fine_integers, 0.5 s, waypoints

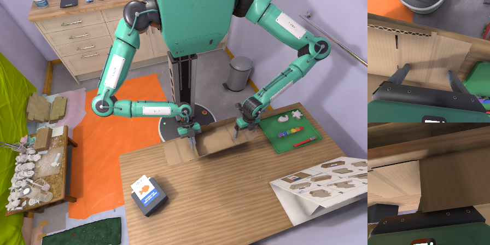R 498 -120 31, 65 1 -76, -2 100 0, 3. L 500 183 16, 13 0 -99, -2 100 0, 100. Base. Camera 874 -264 896, -52 14 -84, 30 95 -3
49789,-11956,3145,-226,24286,96,257,50002,18265,1566,-268,30126,15,10003,0,0,0

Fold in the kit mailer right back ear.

49233,-12193,1733,-267,26305,129,1,49931,18298,374,-321,30148,-30,10015,-10,-14,3
